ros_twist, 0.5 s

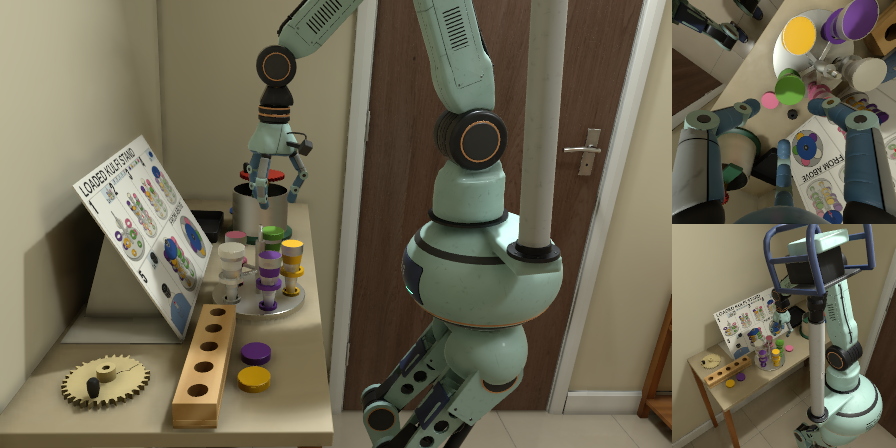R 368 22 987, 0 0 -100, 98 21 0, 62, tips 0 -39 147, 34 20 147, -34 20 147. Base. Camera 349 1044 1292, -10 -94 -33, -99 9 7

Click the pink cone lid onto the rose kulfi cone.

twist: {linear: {x: 0.002, y: -0.029, z: -0.035}, angular: {x: 0.01, y: 0.00, z: 0.70}}
gripper: {position: 0.063}
thumb: {thumb_x: 0.000, thumb_y: 0.000, thumb_z: 0.000}
index: {index_x: 0.000, index_y: 0.000, index_z: 0.000}
middle: {middle_x: 0.000, middle_y: 0.000, middle_z: 0.000}
cmd_vel: {linear: {x: 0.000, y: 0.000}, angular: {z: 0.000}}
